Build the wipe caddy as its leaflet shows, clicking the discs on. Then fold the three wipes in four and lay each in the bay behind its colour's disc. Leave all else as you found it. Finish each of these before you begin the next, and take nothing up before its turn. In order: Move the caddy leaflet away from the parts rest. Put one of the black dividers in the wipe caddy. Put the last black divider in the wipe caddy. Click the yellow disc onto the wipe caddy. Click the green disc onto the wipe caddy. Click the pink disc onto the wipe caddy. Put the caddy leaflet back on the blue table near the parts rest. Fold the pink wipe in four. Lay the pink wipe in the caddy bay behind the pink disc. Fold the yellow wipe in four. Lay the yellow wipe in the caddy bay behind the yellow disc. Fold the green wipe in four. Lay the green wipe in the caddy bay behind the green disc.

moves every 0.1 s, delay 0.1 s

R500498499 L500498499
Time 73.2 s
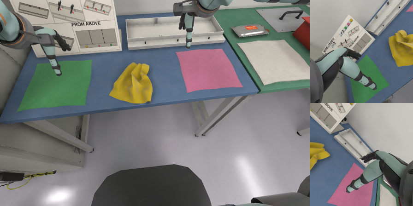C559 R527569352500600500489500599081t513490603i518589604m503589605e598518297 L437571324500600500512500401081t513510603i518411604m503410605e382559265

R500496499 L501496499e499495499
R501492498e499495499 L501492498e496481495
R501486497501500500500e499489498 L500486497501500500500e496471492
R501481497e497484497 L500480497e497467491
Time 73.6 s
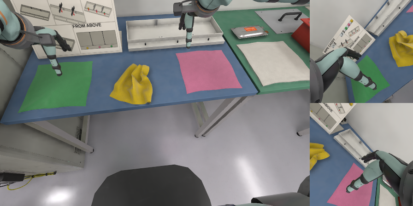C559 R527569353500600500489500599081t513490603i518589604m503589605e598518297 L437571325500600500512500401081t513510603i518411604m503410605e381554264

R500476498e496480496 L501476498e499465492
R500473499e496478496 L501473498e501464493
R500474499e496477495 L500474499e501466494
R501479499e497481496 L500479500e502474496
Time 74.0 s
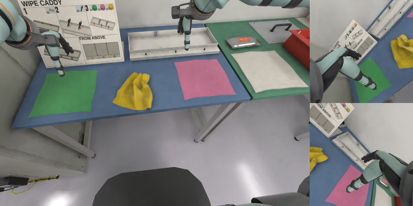C556 R526568359500600501488499599081t513490603i518589604m503589605e596519301 L436570330500600500512500401081t513510603i518411604m503410605e380549267

R501483499e497484497 L500482500e502480497
R500484500e497485498 L501483499e502482497
R500482499e497484498 L501482499e502481497
R501480499e497482497 L500480499e502479496
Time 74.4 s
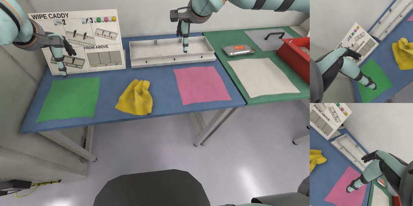C554 R526569363500600500488500599081t513490603i518589604m503589605e595520303 L436571334500600500512500401081t513510603i518411604m503410605e380548268

R501480499e497481497 L500480498e502478497
R500482498e497483498 L501482498e502480498
R500483499e498484498 L501483499e502481498
R501482500e498483498 L500482500e502480498
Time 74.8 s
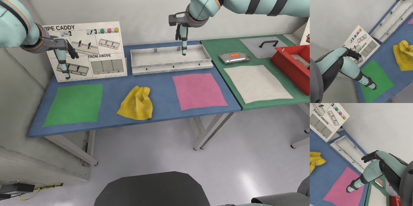C553 R526570366500600500488500599081t513490603i518589604m503589605e593519305 L436572337500600500512500401081t513510603i518411604m503410605e380546270

R501482499e498483498 L500482500e502481498
R500481499e497482499 L501481499e502480499
R500480499e497481499 L501480499e502478498
R501478499e497479498 L500477499e502475498
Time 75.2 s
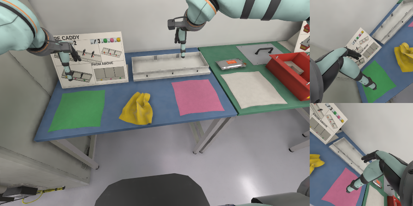C551 R525571369500600500488500599081t513490603i518589604m503589605e592520307 L435574340500600500512500401081t513510603i518411604m503410605e380546271

R501481499e497481499 L500480499e502478499
R500482499e497482499 L501482499e502480499
R500482500e497482499 L501482499500500500500e502480499
R501483499e498483500 L500482499e501480499
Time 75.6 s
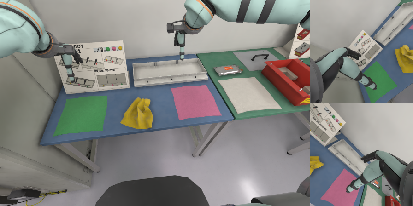C550 R525572371500600500488500599081t513490603i518589604m503589605e591520308 L435574343500600500512500401081t513510603i518411604m503410605e381545273

R501484499e498483500 L500483499e501479499
R500486499e498484501 L501486499e501481499
R500492499e498491501 L501492499e501489500
Le501496501
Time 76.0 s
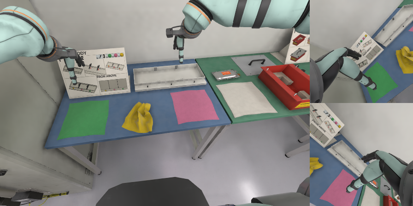C550 R525575373500600501488499599081t513490603i518589604m503589605e591522310 L435577344500600500512500401081t513510603i518411604m503410605e380545274

R501500499499500500500
hold
hold
hold
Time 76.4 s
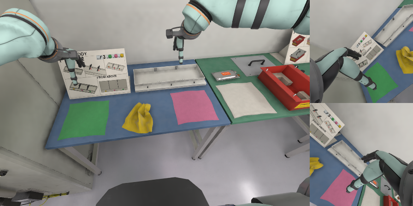C550 R525575373500600500488500599081t513490603i518589604m503589605e591522309 L435577344500600500512500401081t513510603i518411604m503410605e381545273

B501500498
B506500490
B514500477
B523499463
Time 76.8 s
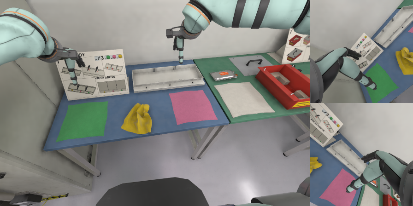C549 R525574374500600500488500599081t513490603i518589604m503589605e589522312 L435577345500600501512501401081t513510603i518411604m503410605e380545273

L501501505499500500500 B530498451
B535498442
B540497434
B543497429
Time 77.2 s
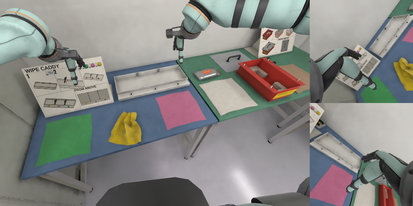C550 R525575373500600500488500599081t513490603i518589604m503589605e589522310 L435577345500600500512500401081t513510603i518411604m503410605e381545268

B544497428
B543496428
B541496432
B537498438
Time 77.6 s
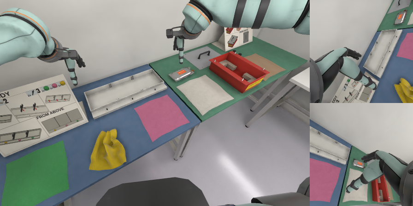C550 R525575372500600500488500599081t513490603i518589604m503589605e589522309 L435577344500600500512500401081t513510603i518411604m503410605e380544268

B532498447
B526499458
B518499471
B509500484
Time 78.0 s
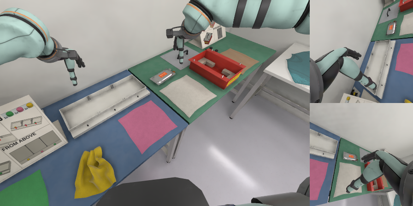C550 R525575372500600499488501599081t513490603i518589604m503589605e591521307 L435577343500600499512499401081t513510603i518411604m503410605e380544271

hold
hold
hold
hold
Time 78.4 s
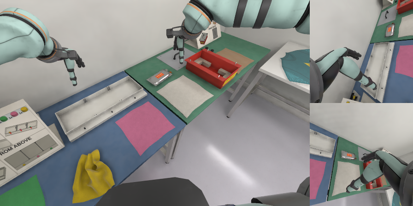C550 R525575373500600500488500599081t513490603i518589604m503589605e591521310 L435577344500600500512500401081t513510603i518411604m503410605e380544274

hold
hold
hold
hold
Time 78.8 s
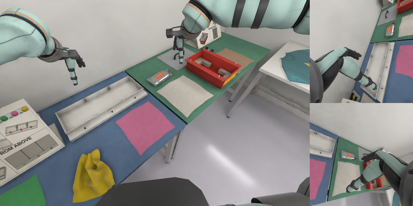C550 R525575373500600499488501599081t513490603i518589604m503589605e590522309 L435577344500600500512500401081t513510603i518411604m503410605e381545273

hold
hold
L488501495499498500500t500495501i500505501m500506500
L473504493498495499500t500489501i500511501m500511500
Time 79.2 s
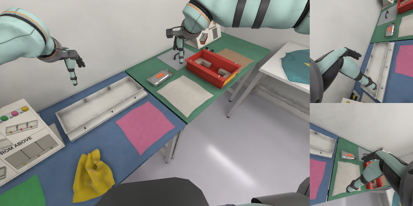C550 R525575373500600500488500599081t513490603i518589604m503589605e590522310 L433577344500600499513499401081t513510604i518412605m503411605e379544272

L461506490497492499500i500512501m500512500
L453507487497491499500t500487500i500512500m500512500
L450507485497491499500t500488500i500511500m500512500
L450507485497490500500t500498500i500500499m500501500
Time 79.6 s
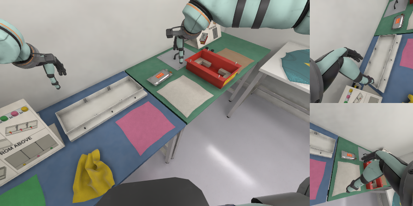C550 R525575373500600500488500599081t513490603i518589604m503589605e591522309 L410581337503600495527494404052t513493605i518429606m504428605e373543258

L451508486496491500500t500490500i500506500m500504500
L452508486496491499500t500498500i500502500m500502500
L452508486497491499500t500496500i500506500m500505500
L451509487497492500500t500499500i500501500m500501500
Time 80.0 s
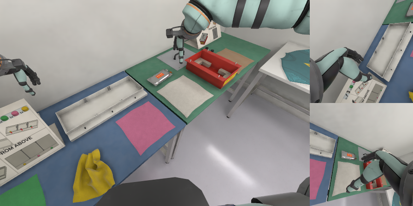C550 R525575373500600500488500599081t513490603i518589604m503589605e591522310 L391585332506599490539489408046t513490605i518431605m504430605e370539245

R501499499 L451509486497492500500t501487498i500508499m500504499
L451509486497492499500t500499500i500501500m500502500
L452510486497493499500t500493499i500506499m500504499
L452510486497493499500t499505500i500498500m500501500
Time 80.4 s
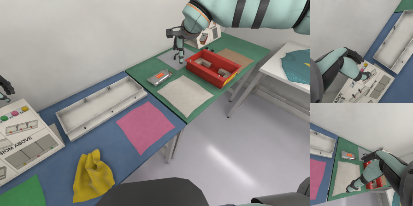C550 R525575373500600500488500599081t513490603i518589604m503589605e591522310 L369590326509599487548484414038t513484604i518435605m504433605e369537238

L452510486498493500500i500498500
L452511486498494500500
L452511486498494499500
L453511486498494499500
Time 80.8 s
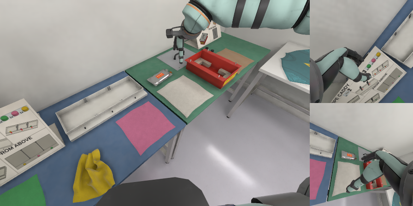C550 R525575373500600500488500599081t513490603i518589604m503589605e591522310 L344597319513598484557479421041t512488604i518434605m504434605e369538236

L453512486498495500500
L453511486498495500500
L456510487498495499500
L461509489498495500500
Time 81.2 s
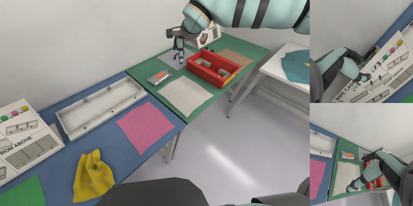C550 R525575373500600500488500599081t513490603i518589604m503589605e591522310 L326602314517597482562475425041t512488604i518434605m504434605e369544240

L472507492498496500500
L483504494
L493501497500499501500
hold
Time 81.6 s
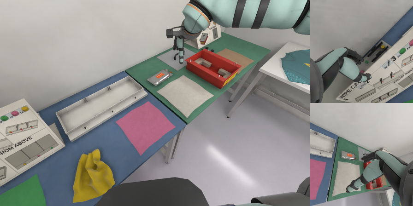C550 R525575373500600500488500599081t513490603i518589604m503589605e591522309 L316605311518597481565474428041t512488604i518434605m504434605e369549245

L502498499
hold
L501498499
hold
L503503498t500495500i500505500m500504500
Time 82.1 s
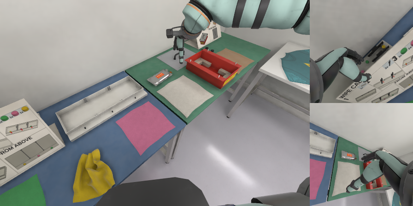C550 R525575373500600500488500599081t513490603i518589604m503589605e591522310 L316604311517597481565474428041t512488604i518434605m504434605e369549245

L507511496
L507517496500499500500m500504500
L505519497t500496500i500504500m500504500
L503518498t500497500i500503500m500504500
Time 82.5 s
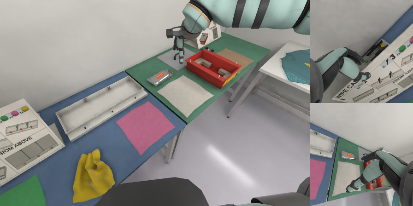C550 R525575373500600500488500599081t513490603i518589604m503589605e591522310 L318611310518597481565474429033t513483604i518438605m504438605e369551243

L502514499t500498500i500501500m500500501
L501509499t501489498i500507499m500503499
Lt500501500i500499500m499500500
Lt501491498i500506499m500504499
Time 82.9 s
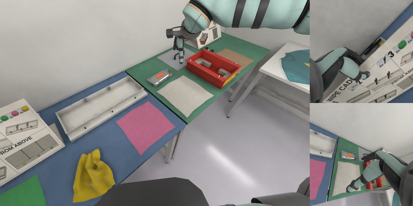C550 R525575373500600500488500599081t513490603i518589604m503589605e591522310 L318617310518597481565474429023t513478603i518443605m504440605e369553244

Lt500503501i500498501m500500501
Lt500495500i500504500m500501500
L502498499t499505502i500497501m500499501
Lt500501501i500502500m500502500
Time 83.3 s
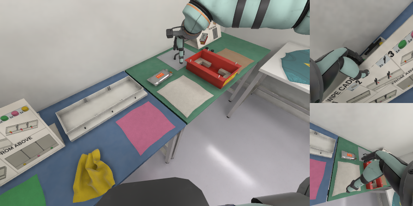C550 R525575373500600500488500599081t513490603i518589604m503589605e591522310 L318617310518597481565474429022t513477604i518444605m503442605e369553244

Lt500498500i500504500m500505500
Lt500495500
Li500505500m500505500
Lt500496500i500504500m500505500
Lt500496500i500504500m500505500
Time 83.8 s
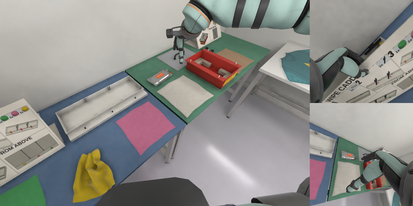C550 R525575373500600500488500599081t513490603i518589604m503589605e591522310 L318617310518597481565474429013t513473604i518449605m503447605e369553244

Lt500496500i500505500m500505500
Lt500496500i500505500m500505500
Lt500496500i500505500m500505500
Lt500496500i500505500m500505500
